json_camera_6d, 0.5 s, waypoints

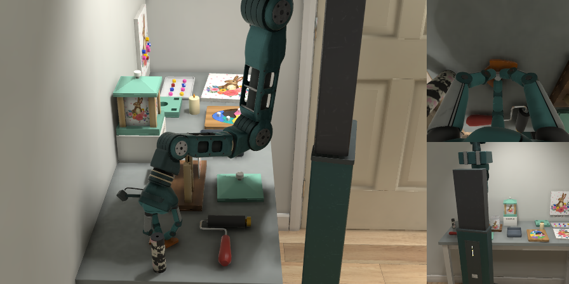R -137 241 1540, 1 88 48, 55 -41 73, 10, tips 0 -13 151, 11 6 151, -12 7 151. Base. Camera 974, -1 -88 -48
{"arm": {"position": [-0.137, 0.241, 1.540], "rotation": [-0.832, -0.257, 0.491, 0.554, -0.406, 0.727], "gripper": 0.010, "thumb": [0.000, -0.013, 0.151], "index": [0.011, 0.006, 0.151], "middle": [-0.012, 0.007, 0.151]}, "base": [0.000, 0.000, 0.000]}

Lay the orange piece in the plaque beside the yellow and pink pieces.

{"arm": {"position": [-0.140, 0.224, 1.535], "rotation": [-0.828, -0.258, 0.498, 0.561, -0.396, 0.726], "gripper": 0.001, "thumb": [0.000, -0.002, 0.146], "index": [-0.003, -0.002, 0.143], "middle": [0.001, -0.001, 0.143]}, "base": [0.000, 0.000, 0.000]}
